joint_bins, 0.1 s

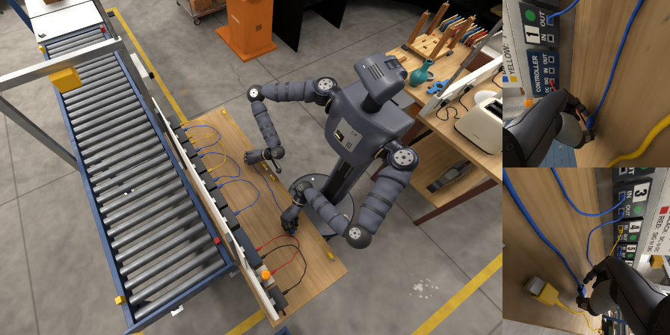R joints 77 44 -120 119 23 -102 82, 445 -302 15, -6 -67 -74, 100 -10 0, 14, tips 15 26 125, 15 67 126, 6 43 74, -10 40 66, -21 39 59. L joints 70 25 -110 111 19 -103 70, 484 154 15, 13 65 -75, -98 19 0, 14, tips 15 -26 124, 15 -67 126, 7 -43 74, -10 -40 66, -21 -39 60. Torso joints 766. Base. Camera 807 352 1227, -24 -43 -87, -85 52 -2

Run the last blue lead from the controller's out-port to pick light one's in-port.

128 128 128 127 128 129 128 37 128 128 128 128 128 128 128 128 128 128 128 128 128 128 128 128 128 128 127 128 129 128 38 128 128 128 128 128 128 128 128 128 128 128 128 128 128 128 128 128 128 128
